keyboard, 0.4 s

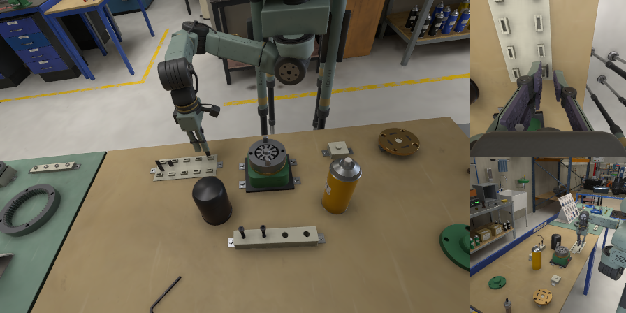R -187 528 529, 0 100 0, 8 0 100, 17. Base. Camera 600, -11 75 65, 99 15 0

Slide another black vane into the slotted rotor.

> a1 f7 w1
